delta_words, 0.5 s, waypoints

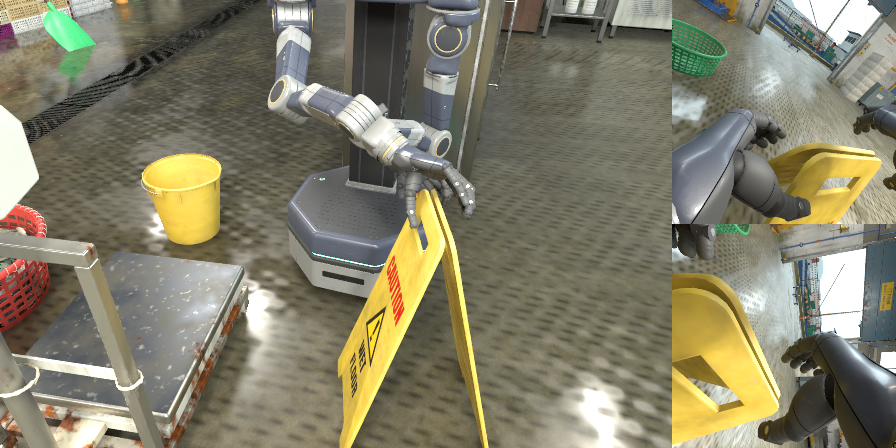R 194 482 722, 16 72 -68, 98 -21 1, 78, tips 15 0 124, 21 93 125, 4 94 125, -13 94 122, -27 91 108. L 195 530 880, 2 34 -94, -100 0 -2, 80, tips 15 1 124, 21 -94 125, 4 -95 125, -12 -96 122, -28 -97 106. Camera 1108, 1 57 82, 100 -1 0

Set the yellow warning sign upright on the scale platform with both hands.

R right 6 down 44 near 19 tipnear 2 close 17t500506500i500495500m500495500r500494500l500498501 L right 3 down 19 near 47 tipaway 0 close 9t500496500i500504500m500505500r500505500l500504502
